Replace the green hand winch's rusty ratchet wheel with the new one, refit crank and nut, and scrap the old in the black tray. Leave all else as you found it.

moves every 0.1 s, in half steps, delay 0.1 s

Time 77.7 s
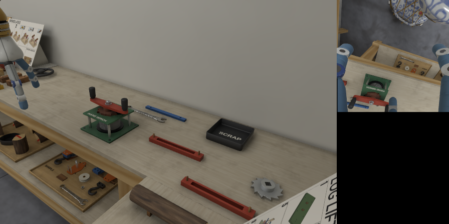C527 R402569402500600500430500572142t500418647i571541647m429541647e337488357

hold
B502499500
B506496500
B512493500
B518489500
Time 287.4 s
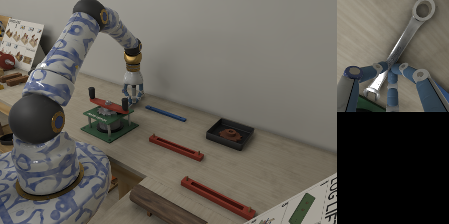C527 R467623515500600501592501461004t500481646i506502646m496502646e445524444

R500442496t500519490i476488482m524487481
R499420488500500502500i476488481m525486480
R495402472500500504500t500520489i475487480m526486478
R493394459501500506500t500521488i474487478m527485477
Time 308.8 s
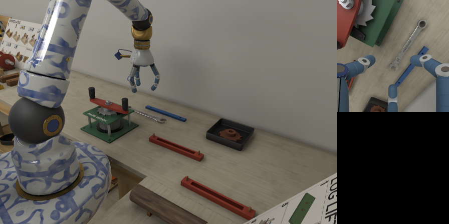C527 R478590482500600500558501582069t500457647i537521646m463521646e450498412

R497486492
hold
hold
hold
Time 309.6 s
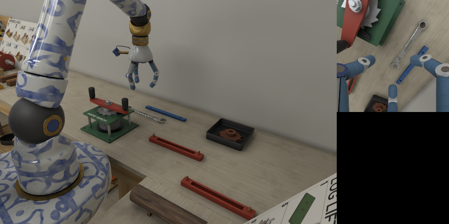C527 R478589481500600499558501582069t500457647i537521646m463521646e449497411

hold
hold
hold
hold
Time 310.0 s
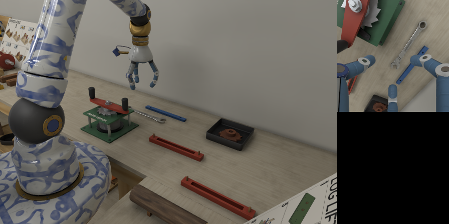C527 R478589481500600499558501582069t500457647i537521646m463521646e449497411

done
